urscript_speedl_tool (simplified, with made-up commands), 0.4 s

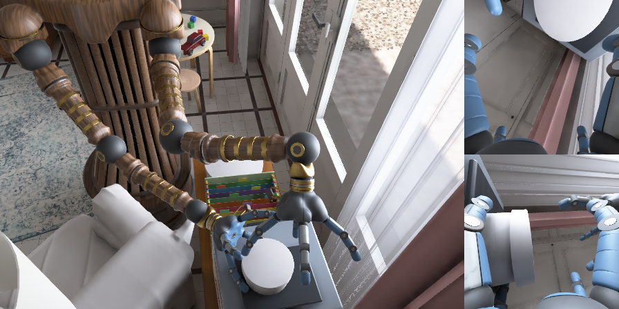R 108 1007 471, 74 -23 -63, -58 -69 -43, 195, tips 0 -125 171, 119 0 173, 0 118 173, -125 0 169. L 188 857 383, 1 74 -68, 12 67 73, 195, tips 0 136 159, 138 0 162, 0 -138 162, -138 0 162. Camera 1492, 1 76 65, 100 -2 0

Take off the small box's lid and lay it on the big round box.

right: speedl(in_tool([0.000, 0.000, 0.000, 0.00, 0.00, 0.00]), a=5)
right: rq_move(0)
right: set_thumb([0.000, 0.007, 0.002])
right: set_index([0.002, 0.000, -0.002])
right: set_middle([0.000, 0.002, -0.002])
right: set_ring([0.002, 0.000, 0.003])
left: speedl(in_tool([0.039, -0.001, 0.045, 0.05, -0.03, -0.67]), a=5)
left: rq_move(0)
left: set_thumb([0.000, 0.000, 0.000])
left: set_index([0.000, 0.000, 0.000])
left: set_middle([0.000, 0.000, 0.000])
left: set_ring([0.000, 0.000, 0.000])
